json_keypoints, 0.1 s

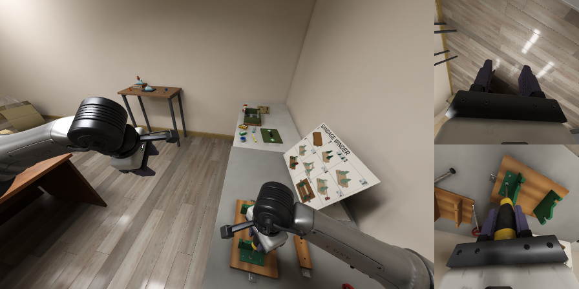R 441 17 194, 0 0 -100, 62 78 0, 30. L 404 352 369, 39 13 -91, -78 -48 -40, 52. Base. Head 29 37. Camera 236 42 654, 70 38 -60, 48 -88 0
{"right": {"points": [441.3, 16.6, 313.9, 425.5, -2.8, 193.9, 456.7, 36.4, 193.9]}, "left": {"points": [357.1, 336.6, 478.3, 375.6, 334.5, 354.4, 432.0, 368.7, 383.2]}, "base": [0.0, 0.0, 0.000], "head": [0.500, 0.645]}

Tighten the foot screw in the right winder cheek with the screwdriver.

{"right": {"points": [441.9, 18.8, 313.8, 440.5, 8.6, 193.8, 443.6, 28.3, 193.8]}, "left": {"points": [357.2, 337.0, 478.4, 375.7, 334.9, 354.5, 432.2, 369.1, 383.3]}, "base": [0.0, -0.1, 0.000]}
